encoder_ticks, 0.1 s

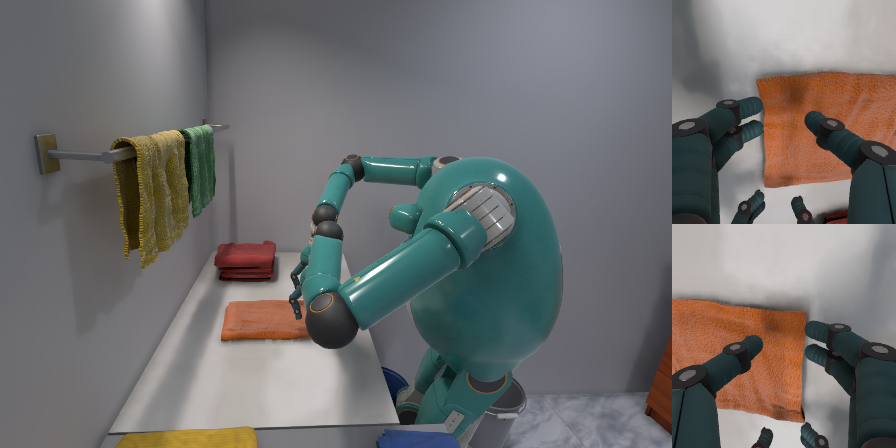R joints 91 40 -93 109 72 -65 -105, 412 -35 834, 15 8 -99, -94 -30 -16, 36, tips 0 -27 145, 12 26 147, -12 26 147. L joints 54 41 -55 123 -127 100 95, 372 103 837, 17 -2 -99, 95 28 16, 36, tips 0 27 146, 12 -26 147, -12 -26 146. Torso joints 477. Base. Camera 170 946 1356, 16 -94 -29, -98 -19 6
3087,2506,991,3286,2870,1303,851,36,0,-27,145,12,26,147,-12,26,147,2667,2518,1428,3444,599,3188,3134,36,0,27,146,12,-26,147,-12,-26,146,477,0,0,2048

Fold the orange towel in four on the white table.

3082,2497,993,3267,2886,1306,835,25,0,-22,144,12,21,146,-12,23,146,2662,2519,1430,3430,607,3177,3122,25,0,22,145,12,-22,146,-12,-23,146,477,0,0,2048
